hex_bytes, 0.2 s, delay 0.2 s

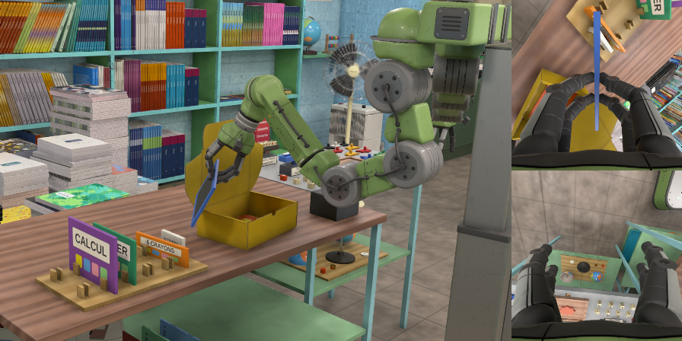R 685 513 2362, 0 100 0, -55 0 -84, 126, tips 18 -74 147, 18 74 147, -18 74 147, -18 -74 147. L -83 449 1675, -45 88 13, -89 -45 -6, 1, tips 18 8 147, 18 -9 147, -18 -8 146, -18 9 146. Base. Camera 675, 1 25 97, 100 -4 0

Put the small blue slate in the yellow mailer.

8008008008008008000008008008008008008008008008008008008005ED716811762765974FEE800800800800800800800800800800800800800800800
